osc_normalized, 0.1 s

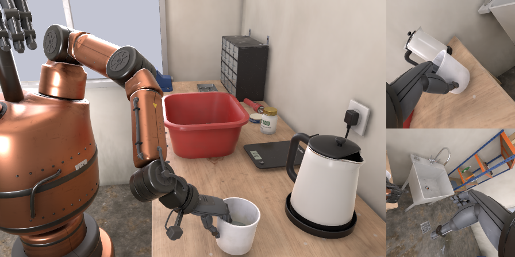R 477 -144 506, 0 0 -100, 97 -24 0, 81, tips 13 -10 103, 18 89 104, 3 90 105, -11 90 102. L 652 105 59, 11 16 -98, -58 -79 -19, 0, tips 13 -36 104, 18 -45 106, 5 -45 105, -10 -51 101. Camera 915 -321 563, -56 71 -43, 79 62 -1

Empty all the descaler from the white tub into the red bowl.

[0.000, 0.000, 0.000, 0.000, 0.000, 0.000, -1.00, 0.000, 0.000, 0.000, 0.000, 0.000, 0.000, 0.000, 0.000, 0.000, 0.000, 0.000, 0.000, -0.003, -0.001, 0.066, 0.000, 0.000, 0.000, 1.00, 0.000, 0.000, 0.000, 0.000, 0.000, 0.000, 0.000, 0.000, 0.000, 0.000, 0.000, 0.000]
